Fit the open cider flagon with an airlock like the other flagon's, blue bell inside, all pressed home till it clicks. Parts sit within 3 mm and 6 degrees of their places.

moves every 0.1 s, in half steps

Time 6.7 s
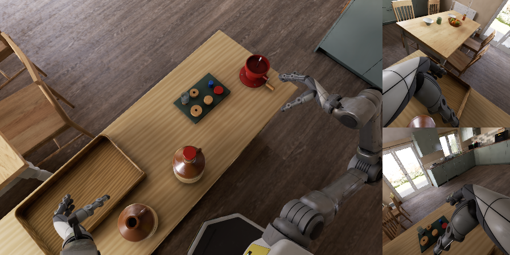C569 R586697363419558509508495600104t509490633i525612635m507613635r489613631e672736302 L427689270517568571595470506104t509510633i525388635m507387635r489387631e430688161

R501498497 L501498497
R501494497 L501496497
R501488497e498490501 L502490496e501492502
R501478497e500480500 L502480496e500480500
R502470496e500470500 L501470497e500472500
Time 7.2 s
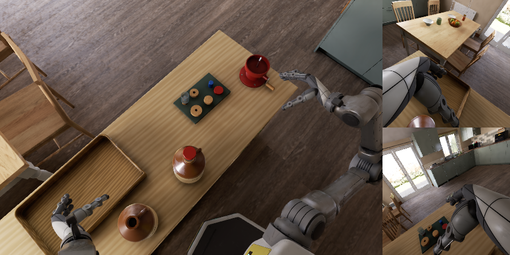C569 R586694363419558509508495600104t509490633i525612635m507613635r489613631e672733302 L428686270517568571595470506104t509510633i525388635m507387635r489387631e430685161

R501462494e499464503 L501460497e499466503
R501452497e499456506 L501452497e501460504
R501450497e499454506 L501452497e499458503
R501454497e499456503 L502456496e501458502
R501458497e500460500 L501458494e500460500
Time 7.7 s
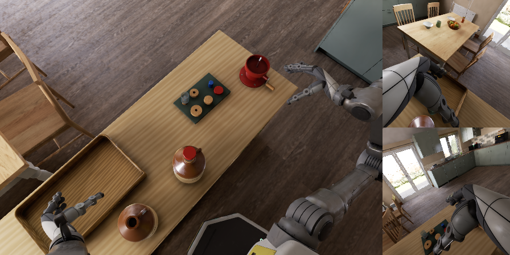C569 R585682363419558509508495600104t509490633i525612635m507613635r489613631e672722302 L428673270517568571595470506104t509510633i525388635m507387635r489387631e430674161

R502458496e500460500 L499458496e500462500
R502460496e500464500 L501462497e499464503
R501460497e498462501 L501460497e499462503
R501458497e498458501 L501456497e499458503
R499454496e500456500 L502456496e500456500
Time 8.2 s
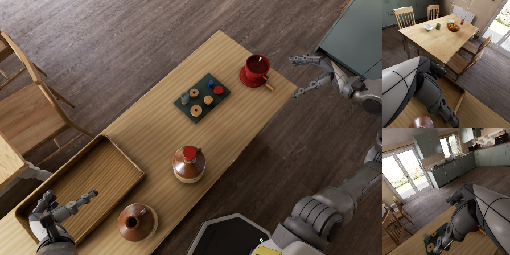C569 R586671363419558509508495600104t509490633i525612635m507613635r489613631e672711302 L427662270517568571595470506104t509510633i525388635m507387635r489387631e430663161

R501454494e500456500 L502456496e500458500
R502454496e499456503 L499454496e499458503
R501454497e499458503 L501454497e499458503
R501454497e499456503 L501456497e499458503
R501456497e500458500 L502458496e501460502
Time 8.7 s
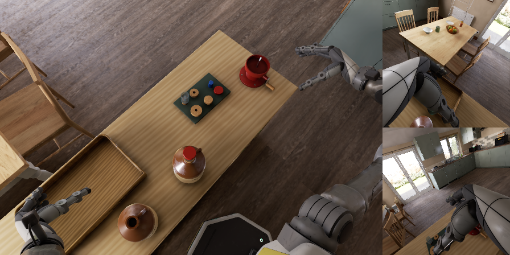C569 R586658363419558509508495600104t509490633i525612635m507613635r489613631e672698303 L427650270517568571595470506104t509510633i525388635m507387635r489387631e430651161

R501460497e500462500 L502460496e500462500
R502460496e500462500 L502460496e500462500
R502460496e500462500 L499460496e498464501
R499456496e498458501 L499456496e499460503
R499454496e498456501 L501456497e501456502
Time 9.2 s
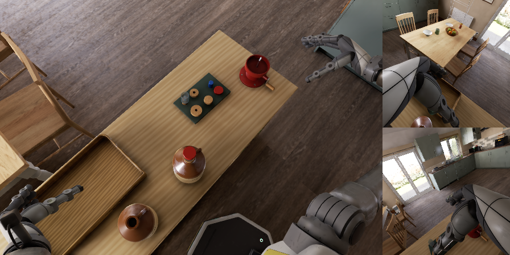C569 R585647363419558509508495600104t509490633i525612635m507613635r489613631e672687302 L427639270517568571595470506104t509510633i525388635m507387635r489387631e430640161

R501456497e500456500 L502456496e501458502
R502458496e500458500 L502456496e499460503
R502462496e499462498 L501462497e498462501
R501470497e499468496 L501472497e499468498
R499480496e499480498 L501482494e499480498
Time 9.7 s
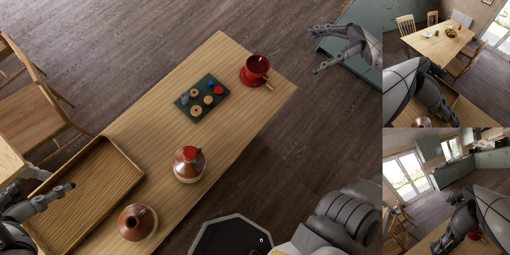C569 R586638363419558509508495600104t509490633i525612635m507613635r489613631e672677302 L428629270517568571595470506104t509510633i525388635m507387635r489387631e430629161

R499488496 L501490494
hold
hold
hold
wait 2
Ri499500500m500496500
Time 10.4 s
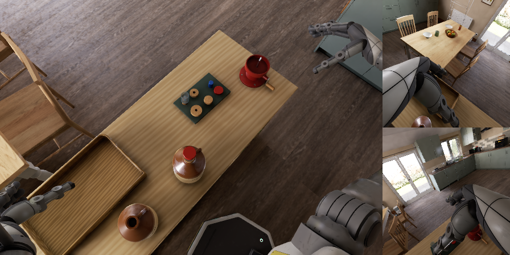C569 R585637363419558509508495600104t509490633i525612635m507613635r489613631e672676302 L428629270517568571595470506104t509510633i525388635m507387635r489387631e430628161

Ri497500500m499475496r499483501
R502498496i494500500m499446477r499454491
Ri493500499m500445458r500435460 L501498497
Rm501467455r501453443
Rm501488474r502481454
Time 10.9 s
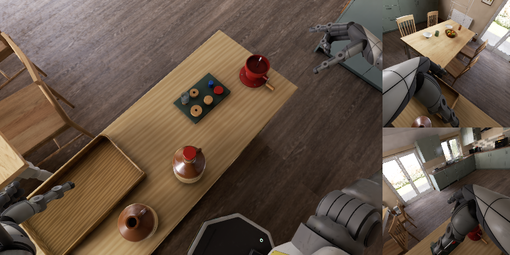C569 R586637363419558509508495600075t509490633i517612634m506550594r488545593e672676302 L428629270517568571595470506104t509510633i525388635m507387635r489387631e430628161

hold
Rm500499494r500500494
Rr500500498
R499500498t501504501i500492502
R491516504t501507501i499489502
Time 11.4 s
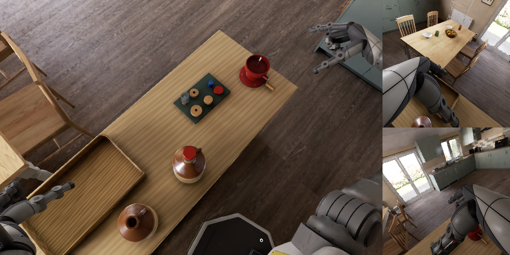C569 R585638363419558509508495600072t509491633i517610634m506547581r489543571e672676302 L428629270517568571595470506104t509510633i525388635m507387635r489387631e430628161

R481534511t502510500i500487501
R470554523501498497500t502510500i500489500
R463570534499498496500t502510500i500490500
R460576541498498494500t502510500i500490500
R460578544498498494500t502510500i500496500
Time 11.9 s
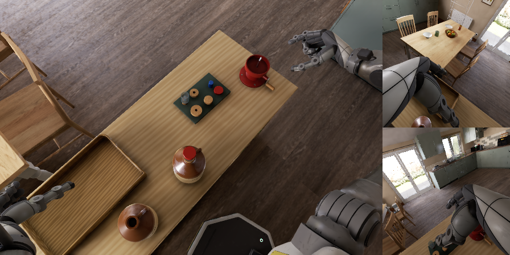C569 R577654371421560507506496600046t511507634i516591636m506547581r489543571e669682303 L427629270517568571595470506104t509510633i525388635m507387635r489387631e430628161

R458580545501498494500t502509500i500496500
R457580543501498494500t501504500i500497500
R457580543500498493500t500498500i500500499
R455580544498498494500t500514498i501484498m500500498r500500499
R455582544499498496500t500499500i500499500m500500499r500501500
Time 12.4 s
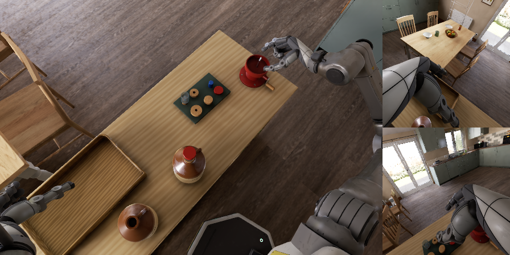C569 R564677384424565504503496600033t513516634i517584635m506547580r489543571e663687309 L428629270517568571595470506104t509510633i525388635m507387635r489387631e430628161

R456582542501498494500t500500501r500500501
R456582539500498493500t499495501m500500501r500500501
R455582537
R453582534501500494500
R452582532500498493500
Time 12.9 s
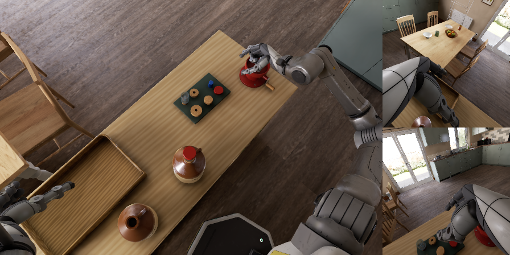C569 R551701395427569502500497600034t513516634i516586635m506547580r489544572e654693317 L428629270517568571595470506104t509510633i525388635m507387635r489387631e430628161

R451584531498498494500e448532530
R451584528498498494500e445538525
R449586525500498493500
R448586520501500494500
R449586517501500494500
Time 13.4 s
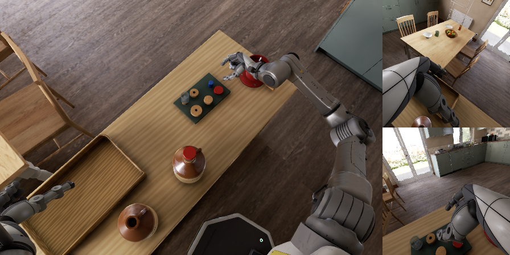C569 R537726403432573499497498600034t513516634i516586635m506547580r489544572e640702323 L427629270517568571595470506104t509510633i525388635m507387635r489387631e430628161

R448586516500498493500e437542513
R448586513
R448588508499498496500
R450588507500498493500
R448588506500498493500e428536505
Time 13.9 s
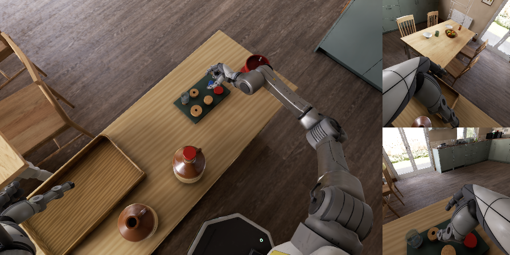C569 R523751407436577497494499600034t513516634i516586635m506547580r489544572e623711326 L427629270517568571595470506104t509510633i525388635m507387635r489387631e430628161

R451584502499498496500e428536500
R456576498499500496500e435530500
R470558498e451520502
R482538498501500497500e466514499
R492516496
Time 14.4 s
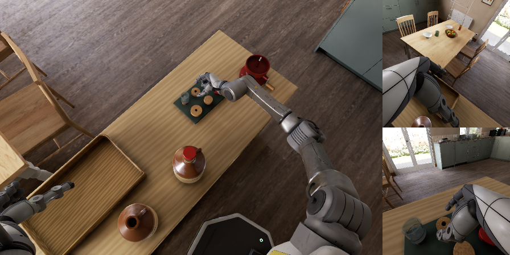C569 R512769407439579495492500600034t513516634i516586635m506547580r489544572e609718326 L427629270517568571595470506104t509510633i525388635m507387635r489387631e430628161

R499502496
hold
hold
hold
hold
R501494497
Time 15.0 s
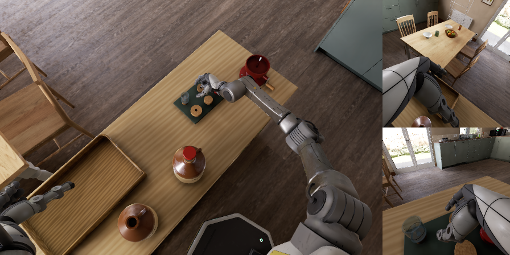C569 R512770407439579495493500600034t513516634i516586635m506547580r489544572e609719325 L427629270517568571595470506104t509510633i525388635m507387635r489387631e430628161

hold
hold
R503496498
R508492502501502497500
R514488507502502492500
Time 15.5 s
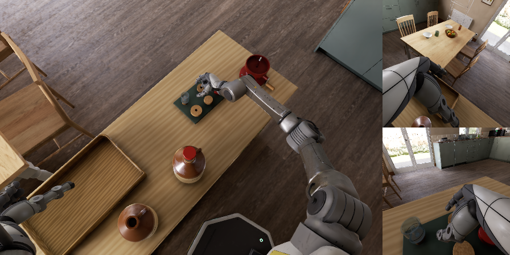C569 R513769407440580496493500600034t513516634i516586635m506547580r489544572e610718326 L427629270517568571595470506104t509510633i525388635m507387635r489387631e430628161

R519490511501504483500
R522496514501506476500
R523500516502508474500
R522504514502506477500
R518506509499504481500
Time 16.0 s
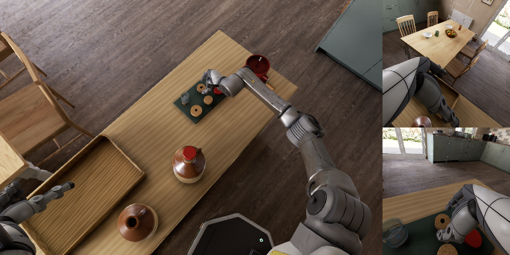C569 R520771412458591499499500600034t513516634i516586635m506547580r489544572e609714330 L427629270517568571595470506104t509510633i525388635m507387635r489387631e430628161

R513504508501504487500
R507500503501502494500
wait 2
R501498497
hold
R496506498
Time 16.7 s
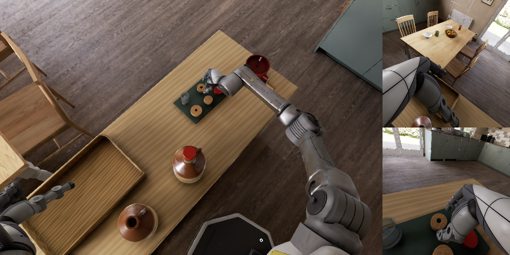C569 R521771413461592500500500600034t513516634i516586635m506547580r489544572e608713331 L428629270517568571595470506104t509510633i525388635m507387635r489387631e430628161

R489516498
R486522497
R486520497t501504500i500498500
R491514497t501507500i500495500
R495508496
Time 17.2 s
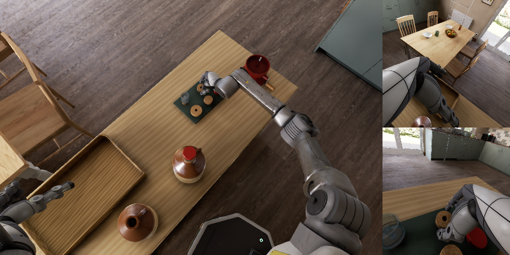C569 R518777413461592500500500600030t513519634i516584635m506547580r489544572e603714331 L427629270517568571595470506104t509510633i525388635m507387635r489387631e430628161

R499502498t501504500i500495500
Rt501503500i500495500
Rt501504500i500495500
Rt500501500i500499500
Rt500507499i500493499m500500499r500500498
Rt501513497i501486497m500500496r500500497
R501494497t501517496i502483496r500500497
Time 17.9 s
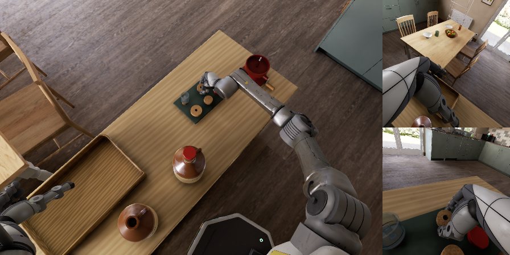C569 R517778413461592500500500600022t514524634i516578635m507547577r489544569e603715331 L427629270517568571595470506104t509510633i525388635m507387635r489387631e430628161

R499476496t501516496m500500497r500500497e497500499
R498454489500498500500t501518496i502482496m500500497r500500497e507494503
R491432475500492500500t501518496m500500497r500500497e518486509
R481418457500484500500t501518496m500500497r500500497e524480510
R470418438500480500500t501518496m500500497r500501497e521480510
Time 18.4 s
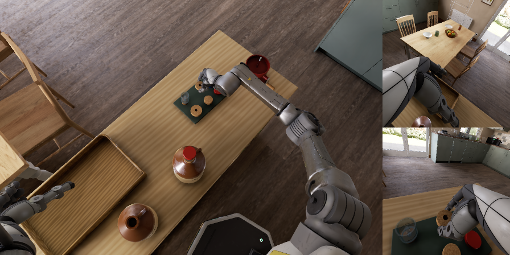C569 R514762407461592498492499600022t514524634i516578635m507547573r489544565e608712332 L428629270517568571595470506104t509510633i525388635m507387635r489387631e430628161

R464426425500478500500t501518496m500500497r500501497e517484508
R460436416497478499500t501518496m500500497r500501497e509490506
R457442411497478499500t501518496m500500497e502492506
R456448409498478501500t501518496m500501498r500501498e496494505
R455452407498478501500t501518496m500501498e492496506
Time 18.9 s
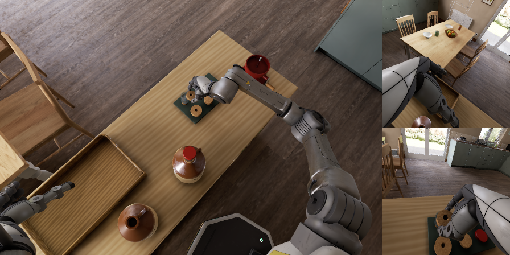C569 R503746383463592490473499596022t514524634i516577635m507548568r489545561e611709333 L427629270517568571595470506104t509510633i525388635m507387635r489387631e430628161

R457456406500478500500t501518496r500502499e484498506
R455460405500476500500t501518496e480500506
R454462403498476501500t501518496e473502506
R453466401497478499500t501518496e467504505
R455468400497478499500t501518496e460506505
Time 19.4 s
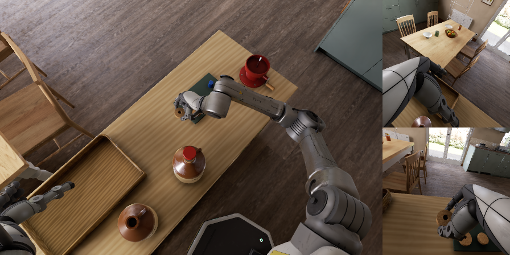C569 R491736357466592482453500588022t514524634i516577635m507548567r489547560e607709334 L428629270517568571595470506104t509510633i525388635m507387635r489387631e430627161

R454470399498478501500t501518496e457508505
R455472400500478500500t501518496e452508503
R456472402500478500500t501518496e446508502
R455474400498478501500t501518496e442510500
R455478397498478501500t500518496e438512498
